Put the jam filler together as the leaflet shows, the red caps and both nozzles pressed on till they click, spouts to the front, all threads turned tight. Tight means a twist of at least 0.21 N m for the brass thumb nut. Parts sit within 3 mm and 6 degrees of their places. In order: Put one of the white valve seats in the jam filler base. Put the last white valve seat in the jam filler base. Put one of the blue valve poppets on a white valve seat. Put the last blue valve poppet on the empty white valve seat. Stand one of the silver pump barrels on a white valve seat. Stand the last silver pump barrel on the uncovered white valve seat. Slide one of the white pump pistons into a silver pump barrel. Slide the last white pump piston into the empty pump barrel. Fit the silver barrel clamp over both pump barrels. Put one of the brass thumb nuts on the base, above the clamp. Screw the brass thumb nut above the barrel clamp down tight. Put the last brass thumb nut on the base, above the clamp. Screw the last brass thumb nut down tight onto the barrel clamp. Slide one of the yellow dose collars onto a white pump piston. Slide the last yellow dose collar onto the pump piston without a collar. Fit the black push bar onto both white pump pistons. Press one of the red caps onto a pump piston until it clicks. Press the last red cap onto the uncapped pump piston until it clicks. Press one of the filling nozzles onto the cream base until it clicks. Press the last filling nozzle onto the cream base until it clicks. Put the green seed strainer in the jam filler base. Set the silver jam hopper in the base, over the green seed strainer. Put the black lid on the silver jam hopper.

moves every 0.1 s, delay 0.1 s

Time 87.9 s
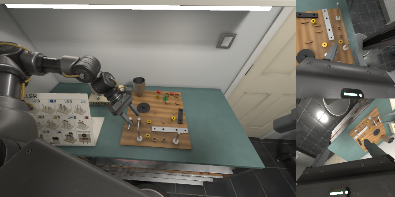C546 R563543264489598516417482553110e629486223 L486619323554579470450500413049e387547334 E521546

L509524486499505498500
L504517493
hold
hold
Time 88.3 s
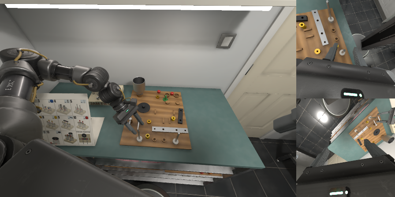C546 R563543264489598516417482553110e629486223 L490628317553577465445500417049e393553338 E521546

hold
hold
L499510501499500500472e501503502
L499520502e504508503
L499524502
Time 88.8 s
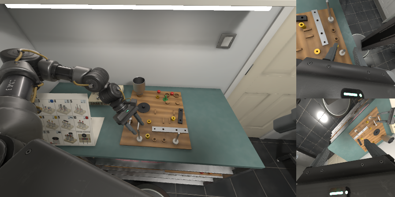C546 R563543264489598516417482553110e629486223 L490629317554577465445500417048e393554339 E521546

L500520501
L500512500
L500504500
hold
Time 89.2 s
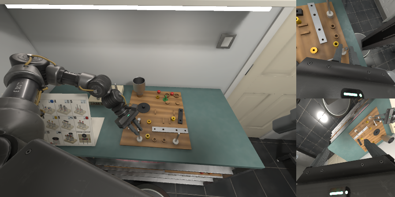C546 R563543264489598516417482553110e629487223 L490637318553577464445500417021e395559339 E521546

L500500499500500500479
hold
hold
hold
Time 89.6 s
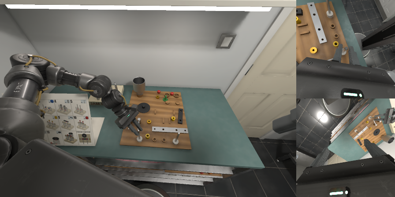C546 R563543264489598516417482553110e629487223 L489637318553577464445500417017e395559339 E521546

hold
hold
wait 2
L499490501
L498480503500499500500
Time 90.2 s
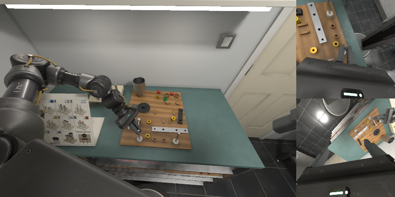C546 R563543264489598516417482553110e629487223 L489637318553577464445500417009e395559339 E521546

L492471510500497500500
L484467517500494500500
L476466526500490500500
L471468533500488499500
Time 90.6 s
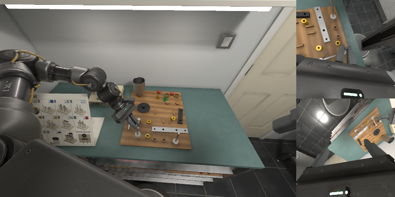C546 R563544264489598516417482553110e629487223 L486627322555577467448500414009e389553336 E521546

L468470536500487500500
L468470537500487500500
L469470536500487500500e477489476
L469471537500487500500
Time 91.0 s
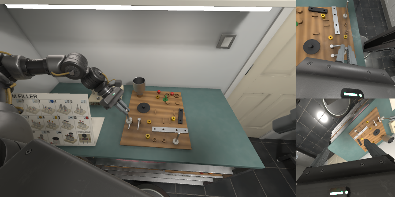C546 R563543264489598516417482553110e629487223 L474614336560576477465500406009e376549324 E521546

L467476538500486500500
L465482540500486500500
L463489542500485501500
L462493544500485501500
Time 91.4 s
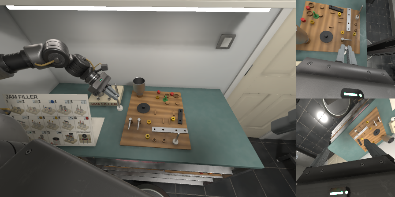C546 R563544264489598516417482553110e629487223 L460605351564576489484500401009e368547316 E521546

L462496544500484500500
L462497544500484500500
L461497543500484501500
L461496544501484501500
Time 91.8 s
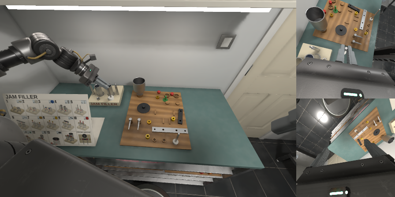C546 R563544264489598516417482553110e629487223 L442602371565576505508499400009e365548313 E521546

L461496544501484501500
L462497544500485501500
L461497544500484501500e509493509
L462498543501485501500e509493510
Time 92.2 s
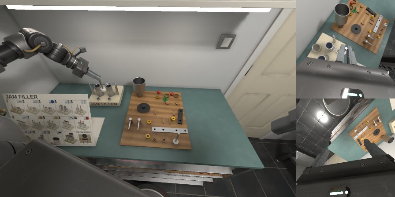C546 R563544264489598516417482553110e629487223 L428600386563576517527499404009e367548314 E521546

L465501539501486501500e510495511
L471507532500488501500
L482513521500492501500
L491517511501496501500
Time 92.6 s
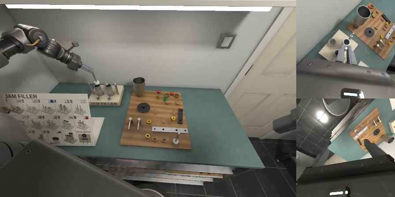C546 R563543264489598516417482553110e629487223 L413600402558576528545499411009e370545318 E521546

L497512504
hold
L501500499500500500500
L501500499
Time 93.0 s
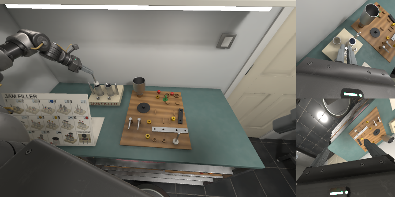C546 R563543264489598516417482553110e629487223 L411605405556577531548500412009e371546319 E521546

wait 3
L500500500
hold
hold
L500502500
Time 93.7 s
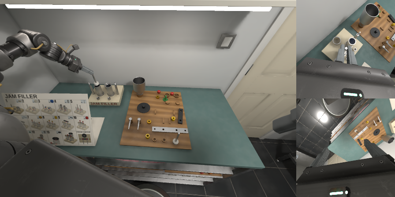C546 R563543264489598516417482553110e629487223 L411605405556577531548500412009e371546319 E521546

L501505499500499500500
L501510499
L500514499
L499517500
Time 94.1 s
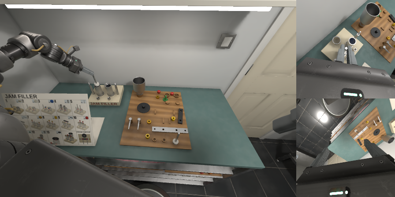C546 R563543264489598516417482553110e629487223 L411607404556577531549500413009e371547319 E521546

L500519500
L500521500
L500521500
L500518500
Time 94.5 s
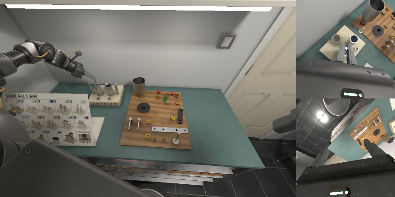C546 R563543264489598516417482553110e629487223 L411615404556577531549500413009e371550319 E521546

L500514500
L500508499
hold
hold
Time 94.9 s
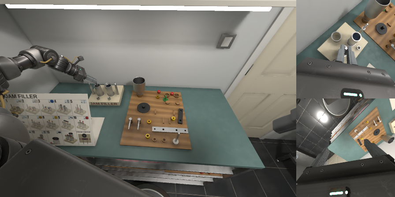C546 R563543264489598516417482553110e629487223 L411621404556577531549500413009e371553320 E521546

hold
L500501500500500500510
L500501500500500500508
hold
hold
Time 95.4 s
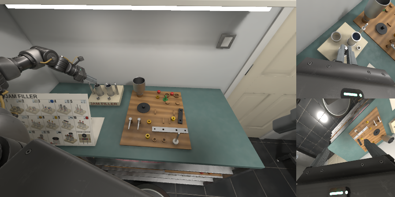C546 R563543264489598516417482553110e629487223 L411621404556577531549500413014e371553320 E521546

L500498500
L501489500
L501478500
L503465498
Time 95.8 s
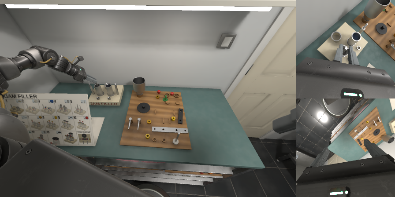C546 R563543264489598516417482553110e629487223 L411620404556577531549500413017e371552319 E521546

L508458495500501500500
L520459487500503500500
L531468478500504500500
L541479471500506500500
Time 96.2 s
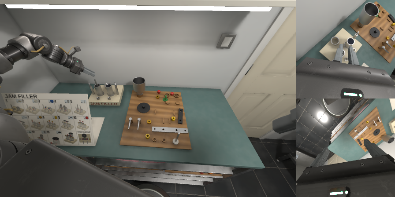C546 R563543264489598516417482553110e629487223 L415605402557576531548500412017e369548317 E521546

L547490467500506500500e494497491
L549499466499506500500
L550503466499507500533
L549507466500507499500
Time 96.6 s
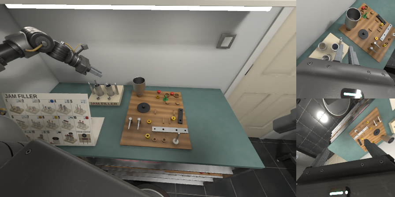C546 R563543264489598516417482553110e629486223 L433599390558577527541500409017e367546314 E521546

L549510466500507499500
L549512466500506499500
L548511466500506500500
L549512466499507500500
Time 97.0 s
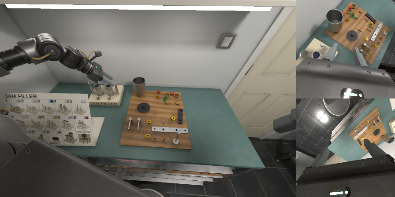C546 R563543264489598516417482553110e629486223 L453603376561577521533501405050e368547316 E521546

L549512466499507500500e516495519
L549512466500506499500
L548511467500506499500
L547511466500506500500
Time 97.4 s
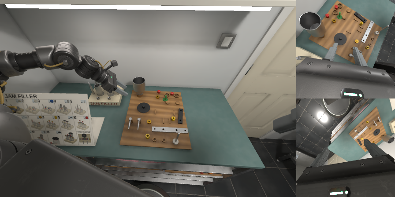C546 R563543264489598516417482553110e629486223 L473608362562577516524500403050e375546323 E521546

L548511466500506500500
L548512466500506500500
L548511467500507499500e542500528
L548511467500507499500
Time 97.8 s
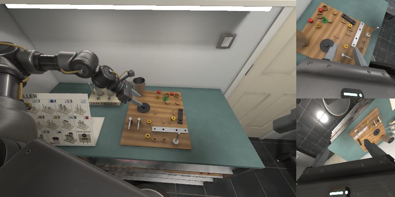C546 R563543264490598516417482553110e629486223 L493613348563577510516500401050e388547335 E521546

L548511466500506500500
L547512466500506500500
L547512466500506500500e559507521
L547513467500506500500e561507517
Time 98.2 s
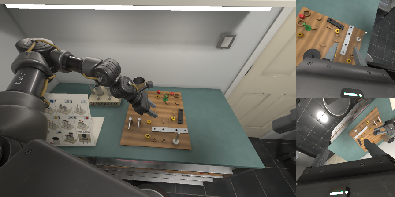C546 R563543264490598516417482553110e629486223 L515618333564577504505500400050e415549348 E521546

L547513466500506500500e563509513
L543514469500505500500e556511508
Re500501499 L538514472500505499500e550512504
L528513480500504499500
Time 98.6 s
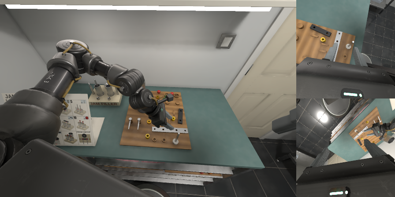C546 R563544264489598516417482553110e629487223 L531624321564577499498500400050e434553352 E521546

L517513487
L509505494500501500500
L502503498
hold
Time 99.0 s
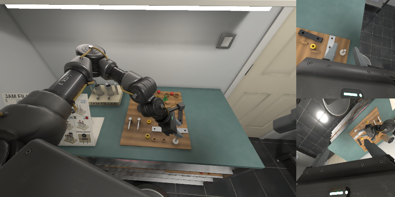C546 R563543264489598516417482553110e629486223 L540628315564577497495500400050e446556352 E521546

hold
hold
L499510499500500500471
L499520499
